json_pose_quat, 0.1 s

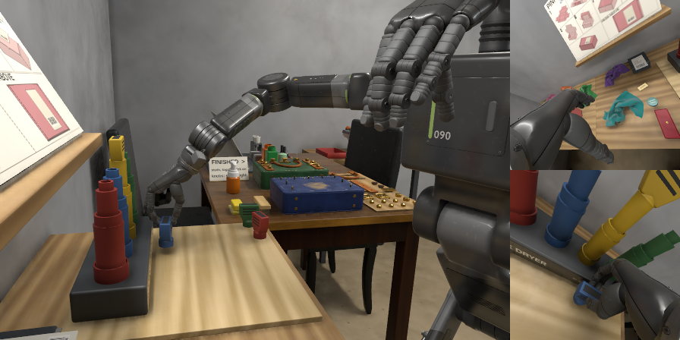R 507 -466 99, 0 0 -100, 89 -45 0, 20, tips 15 28 124, 23 63 126, 6 63 125, -10 40 61, -21 40 56. L 468 159 405, 0 0 -100, -100 0 0, 96, tips 15 12 123, 21 -106 124, 4 -106 125, -13 -107 122, -28 -104 102. Base. Camera 821 406 434, -54 -81 -22, -84 55 2
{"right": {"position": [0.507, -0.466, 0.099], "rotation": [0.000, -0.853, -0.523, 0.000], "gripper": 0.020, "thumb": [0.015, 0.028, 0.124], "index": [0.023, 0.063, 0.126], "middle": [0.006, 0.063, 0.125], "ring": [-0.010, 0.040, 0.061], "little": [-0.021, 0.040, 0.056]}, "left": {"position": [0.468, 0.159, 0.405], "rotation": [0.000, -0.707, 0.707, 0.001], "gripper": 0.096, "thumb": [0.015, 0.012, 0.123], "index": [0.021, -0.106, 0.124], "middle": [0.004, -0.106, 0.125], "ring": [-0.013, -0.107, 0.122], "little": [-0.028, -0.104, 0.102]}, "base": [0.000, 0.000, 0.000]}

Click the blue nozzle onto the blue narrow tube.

{"right": {"position": [0.509, -0.464, 0.149], "gripper": 0.005, "thumb": [0.020, 0.064, 0.107], "index": [0.020, 0.043, 0.118], "middle": [0.005, 0.046, 0.117], "ring": [-0.010, 0.040, 0.059], "little": [-0.021, 0.040, 0.054]}, "left": {"position": [0.467, 0.160, 0.406], "rotation": [0.000, -0.707, 0.707, 0.000]}}
